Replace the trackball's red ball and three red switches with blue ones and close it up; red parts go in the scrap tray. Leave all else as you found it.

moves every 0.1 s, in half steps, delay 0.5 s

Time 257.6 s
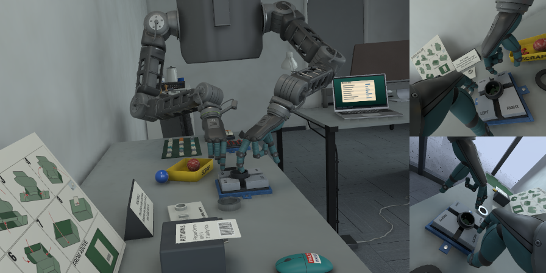C512 R508583531500600500506500400035t515513624i515581626m506544574r490540566e442548620 L533580511500600500592500540096t515512623i524394624m507393625r490460566e607519591

R422458502 L464504601
R436466502 L468520589
R455476501 L476540564
R476486500 L487550538
R489494498 L496546515
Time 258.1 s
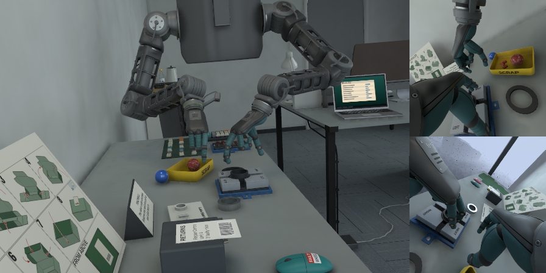C512 R493575532500600500506500400035t515513624i515581626m506544574r490540566e431545622 L525580536500600500591500540096t515512623i524394624m507393625r490460566e617524600

R496498498 L501532502
L501518497
R500500500
hold
L500500500
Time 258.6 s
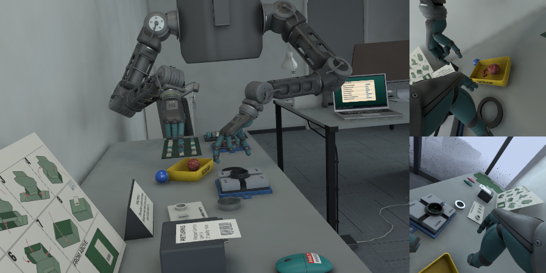C512 R478567532500600500506500400035t515513624i515581626m506544574r490540566e421542625 L518587556500600500591500541096t515512623i524394624m507393625r490460566e619530608

hold
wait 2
L499514498t500496501i500505501m500505500
L496526498
L497528499t500493501i500506501m500505500
L497522499t500494500i500505500m500505500
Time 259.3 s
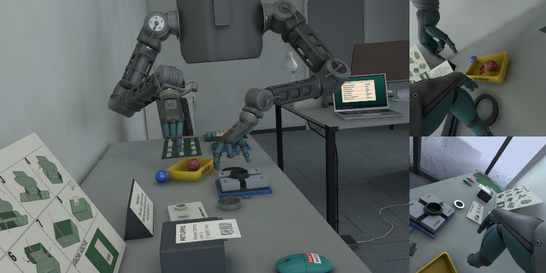C512 R478567532500600500506500400035t515513624i515581626m506544574r490540566e421541625 L518591556500600500591500541096t515512623i524394624m507393625r490460566e618531609

L502514499t499495500i500505500m500505500
Lt499495500i500504500m500505500
Lt500494500i500504500m500505500
Li500504500m500506500
Lt500495500i500504500m500506500
Lt500495500i500504500m500506501
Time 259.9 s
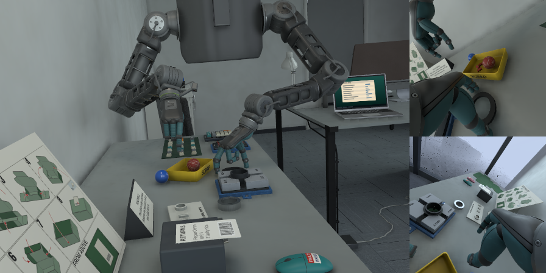C512 R478567532500600500506500400035t515513624i515581626m506544574r490540566e421541625 L517596556500600500591500541089t516505624i524402626m507399625r490460566e616532609

Lt500495500i500504500m500506501
Lt500495500i500505500
Lt500501500i500499500m500505500
L502502503i500499500m500505500
L502486503
